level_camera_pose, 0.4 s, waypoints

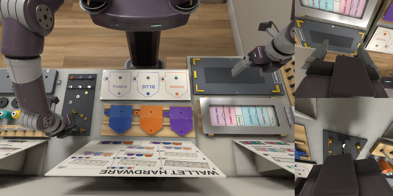R -321 659 84, 0 100 0, -91 0 -41, 9. L 373 504 271, 0 100 0, -100 0 1, 94. Base. Camera 682, 0 95 32, 100 0 0
R420665271500600500409500459009 L593626318500600500400500501094 B500500500

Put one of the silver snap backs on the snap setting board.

R420665271500600500409500458000
